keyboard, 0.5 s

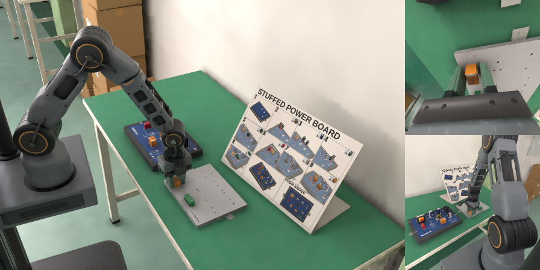R -77 871 970, 1 100 0, 86 -1 50, 31. Base. Camera 1703, 1 58 82, 100 -1 0

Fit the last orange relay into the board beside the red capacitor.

> x31
